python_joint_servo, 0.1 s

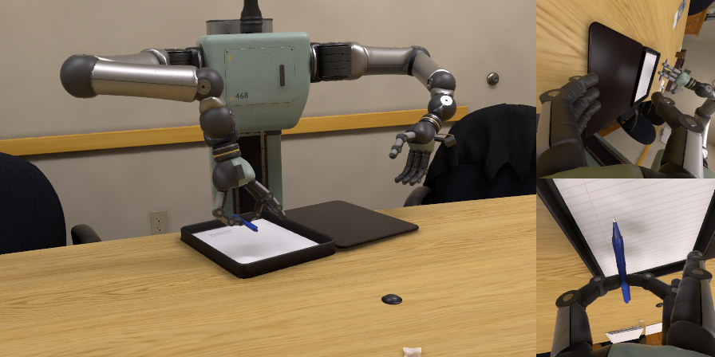R joints 92 44 -96 114 -71 -8 60, 517 -140 83, 19 18 -96, -17 97 15, 4, tips 0 -14 129, 23 89 140, 0 7 131, -23 78 145. L joints 93 113 -108 132 -39 28 -129, 364 310 140, 37 -73 -58, 26 -51 82, 77, tips 0 48 145, 23 -46 147, 0 -47 147, -23 -46 147. Torso joints 631. Camera 1687 -385 465, -94 24 -23, 26 97 -4
right.servo_j([1.601, 0.768, -1.682, 1.997, -1.236, -0.138, 1.048])
right.gripper.move(0.004)
right.move_thumb(0.000, -0.014, 0.129)
right.move_index(0.023, 0.089, 0.140)
right.move_middle(0.000, 0.007, 0.131)
right.move_ring(-0.023, 0.078, 0.145)
left.servo_j([1.618, 1.979, -1.880, 2.296, -0.679, 0.480, -2.253])
left.gripper.move(0.077)
left.move_thumb(0.000, 0.048, 0.145)
left.move_index(0.023, -0.046, 0.147)
left.move_middle(0.000, -0.047, 0.147)
left.move_ring(-0.023, -0.046, 0.147)
torso.move(0.631)

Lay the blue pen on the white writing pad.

right.servo_j([1.572, 0.799, -1.709, 2.127, -1.206, -0.198, 1.125])
right.gripper.move(0.000)
right.move_thumb(0.000, -0.011, 0.128)
right.move_index(0.023, 0.090, 0.140)
right.move_middle(0.000, 0.003, 0.129)
right.move_ring(-0.023, 0.079, 0.144)
left.servo_j([1.617, 1.976, -1.886, 2.293, -0.675, 0.478, -2.257])
left.move_thumb(0.000, 0.049, 0.145)
left.move_index(0.023, -0.047, 0.147)
torso.move(0.632)
